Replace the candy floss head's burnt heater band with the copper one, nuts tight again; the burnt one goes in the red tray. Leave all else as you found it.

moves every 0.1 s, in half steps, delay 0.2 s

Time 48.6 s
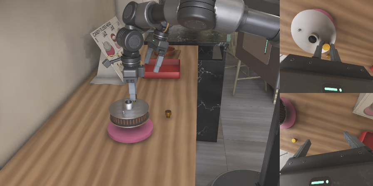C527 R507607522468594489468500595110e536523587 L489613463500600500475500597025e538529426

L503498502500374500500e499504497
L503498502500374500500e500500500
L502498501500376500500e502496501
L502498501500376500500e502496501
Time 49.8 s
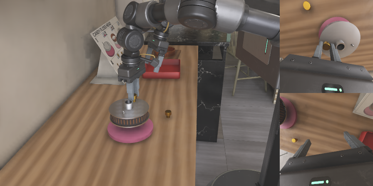C527 R508607522468594489468500595110e536523587 L490613463500600500468500405025e538529427

hold
L500498500500500500500
hold
L500498500500500500515
L500498500500500500508
hold
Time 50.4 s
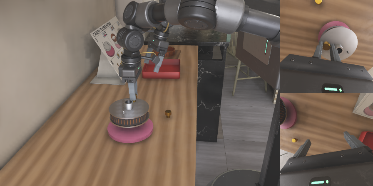C527 R508607522468594489468500595110e536523587 L490613463500600500481500402025e538529426

hold
L502500501500526500500
L500500500500574500500
L500500500500612500500e508474510
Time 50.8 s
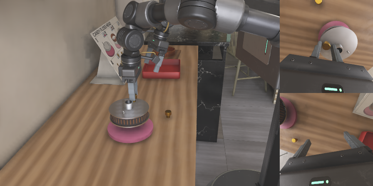C527 R508607522468594489468500595110e536523587 L490613463500600500475500403033e538529427

L500500500500626500500
L502500501500626500500
L500500500500626500500e506490502
L500500500500626500500e503496499
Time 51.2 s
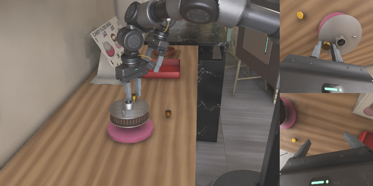C527 R508607522468594489468500595110e536522587 L489613463500600500411500454033e539524429

L500500500500626500500e502498501
L500498500500626500500e503496499
L500498500500624500500e501500498
L500498500500624500500e500502496
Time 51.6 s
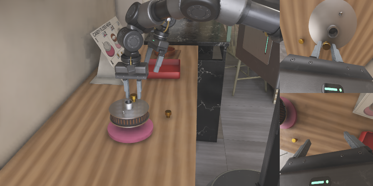C527 R508607522468594489468500595110e536523587 L490613463500600500409500541033e540523429

L500500500500624500500e501500498
L500500500500626500500e503496499
L500500500500626500500e503496499
L500500500500624500500e500502496
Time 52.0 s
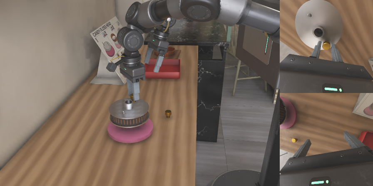C527 R508607522468594489468500595110e536523587 L489613463500600500475500597033e540523429

L500500500500624500500e499502497
L500500500500626500500e500500500
L500500500500626500500e502496501
L500500500500624500500e503496499
